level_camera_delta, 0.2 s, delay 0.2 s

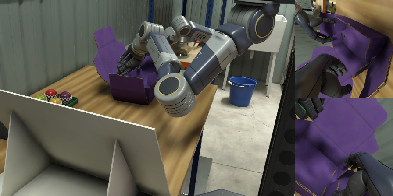R 27 412 1341, -6 100 7, -98 -8 19, 70, tips 15 5 124, 21 89 126, 4 91 125, -12 90 122, -27 90 109. L -80 375 1150, -71 71 6, -28 -21 -94, 30, tips 15 -24 125, 21 -69 126, 4 -70 125, -13 -71 122, -27 -72 109. Base. Camera 1280, 2 38 92, 100 -6 0

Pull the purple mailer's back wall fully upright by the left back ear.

R499511500499500497501t501503501i500499500m502508502r500500500l500502499 L496500501501501503499t500500500i500500500m500500500r500500500l500500500
